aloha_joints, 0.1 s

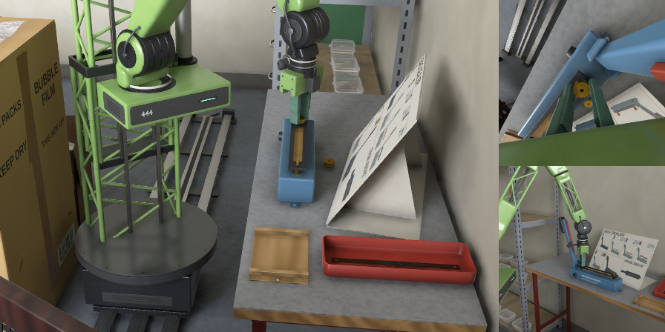R joints -14 27 130 1 23 0, 619 141 85, 0 0 -100, -23 97 0, 25. Torso joints 560. Base. Camera 1802 -841 757, -72 51 -46, 57 82 2
[-0.246, 0.473, 2.272, 0.009, 0.395, 0.006, 0.24, 0.560, 0.000, 0.000, 0.000]

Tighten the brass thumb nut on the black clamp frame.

[-0.246, 0.473, 2.273, 0.009, 0.394, 0.178, 0.35, 0.560, 0.000, 0.000, 0.000]
